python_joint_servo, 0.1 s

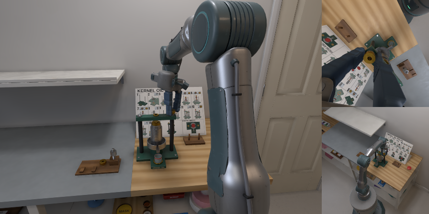R joints -8 12 93 0 75 -28, 524 65 228, 0 0 -100, -59 81 0, 28. Torso joints 71. Base. Camera -180 167 515, 93 -8 -35, -9 -100 -1
arm.servo_j([-0.134, 0.207, 1.624, -0.004, 1.305, -0.494])
arm.gripper.move(0.028)
torso.move(0.071)
base.move(0.000, 0.000, 0.000)

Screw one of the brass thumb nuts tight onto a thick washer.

arm.servo_j([-0.137, 0.218, 1.608, -0.002, 1.297, 0.041])
arm.gripper.move(0.019)
